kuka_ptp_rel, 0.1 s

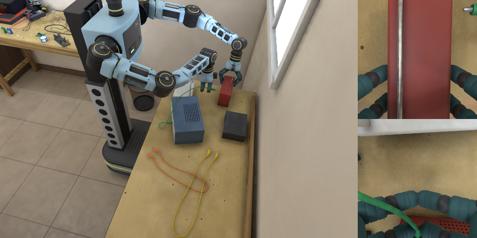R joints 66 -1 -77 68 -123 93 154, 495 48 65, 8 -5 -100, -2 100 -6, 0, tips 19 -5 109, 19 6 110, -19 10 109, -19 -10 109. L joints 81 20 -95 45 108 -74 19, 607 133 79, -5 -30 -95, -100 4 4, 55, tips 19 37 127, 19 -34 126, -19 -35 126, -19 37 126. Torso joints 704. Base. Camera 560 -913 946, -14 63 -77, 97 25 2

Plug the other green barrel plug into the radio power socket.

R: PTP_REL {A1 -0.60, A2 -0.31, A3 -0.49, A4 -1.06, A5 -0.43, A6 -1.06, A7 -0.37}
R: GRIP(0.3)
L: GRIP(40.3)
